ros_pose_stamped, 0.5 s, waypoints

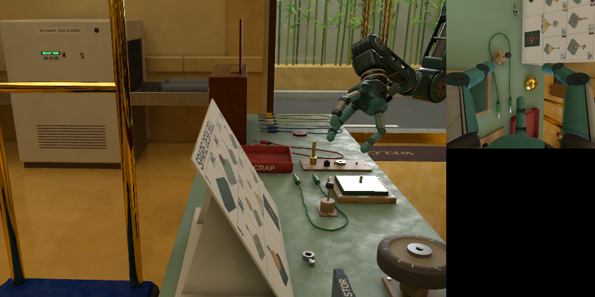R 495 287 1050, 61 43 -67, 78 -47 41, 90, tips 0 -58 153, 44 25 153, -44 25 153. Base. Camera 791 1282 1323, -1 -96 -29, -100 1 0
pose: {position: {x: 0.4949, y: 0.2869, z: 1.0500}, orientation: {x: -0.755, y: -0.513, z: -0.407, w: 0.007}}
gripper: {position: 0.0898}
thumb: {thumb_x: 0.0000, thumb_y: -0.0581, thumb_z: 0.1529}
index: {index_x: 0.0440, index_y: 0.0254, index_z: 0.1529}
middle: {middle_x: -0.0439, middle_y: 0.0254, middle_z: 0.1529}
base: {forward: 0.0000, left: 0.0000, turn_left: 0.000}

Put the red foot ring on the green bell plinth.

pose: {position: {x: 0.5565, y: 0.1615, z: 1.0337}, orientation: {x: -0.687, y: -0.598, z: -0.382, w: -0.157}}
gripper: {position: 0.0666}
thumb: {thumb_x: 0.0000, thumb_y: -0.0475, thumb_z: 0.1519}
index: {index_x: 0.0330, index_y: 0.0195, index_z: 0.1519}
middle: {middle_x: -0.0330, middle_y: 0.0195, middle_z: 0.1519}
